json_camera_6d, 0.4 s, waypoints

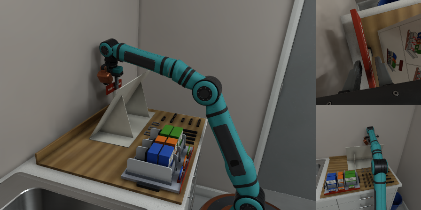R -251 -108 1320, 0 85 53, 95 16 -26, 28. Base. Camera 554, 6 -93 -36
{"arm": {"position": [-0.251, -0.108, 1.320], "rotation": [0.303, -0.502, 0.810, 0.953, 0.163, -0.256], "gripper": 0.028}, "base": [0.000, 0.000, 0.000]}

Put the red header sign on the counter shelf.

{"arm": {"position": [-0.252, -0.108, 1.321], "rotation": [0.303, -0.509, 0.806, 0.953, 0.161, -0.257], "gripper": 0.000}, "base": [0.000, 0.000, 0.000]}
